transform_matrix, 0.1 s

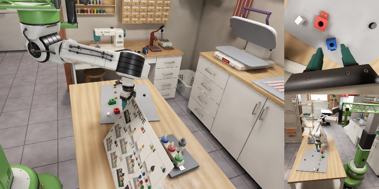R 703 62 74, 0 -1 -100, 74 67 0, 49. Base. Camera 466 -865 769, 28 80 -53, 95 -29 7
matrix: -0.670 0.742 -0.001 0.703 0.742 0.670 -0.006 0.062 -0.004 -0.004 -1.000 0.074; gripper: 0.049
base: 0.000 0.000 0.000

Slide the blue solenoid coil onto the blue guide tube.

matrix: -0.668 0.744 0.000 0.704 0.744 0.668 -0.005 0.062 -0.004 -0.004 -1.000 0.072
